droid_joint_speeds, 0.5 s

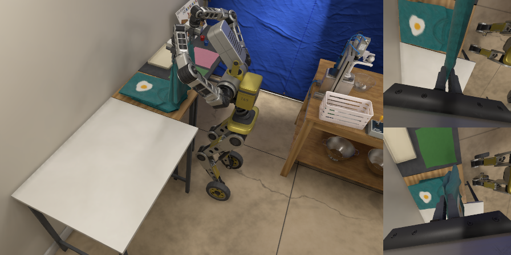R joints 142 29 -100 87 -52 104 -30, 389 -118 417, 14 0 -99, -99 0 -14, 6. L joints 146 29 -106 88 -49 101 -34, 389 128 417, 14 0 -99, -99 0 -14, 7. Torso joints 357. Base. Camera -258 1431 1385, 25 -64 -73, -91 -40 4

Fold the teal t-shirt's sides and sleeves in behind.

[0.13, 0.08, 0.08, 0.15, 0.13, 0.08, 0.14, 0.94, 0.16, 0.04, 0.04, 0.13, 0.15, 0.05, 0.13, 0.94, 0.000, 0.000, 0.000, 0.000]
